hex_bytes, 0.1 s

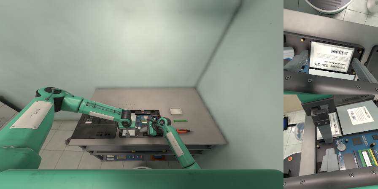R -1 732 311, -76 65 0, -1 0 100, 0. L -101 729 310, 0 100 0, -100 0 -1, 109. Base. Head 0 46. Camera 760, 0 72 70, 100 0 0

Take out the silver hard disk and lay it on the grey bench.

800800800800800800FFF8008008008088058055EA800800800800800
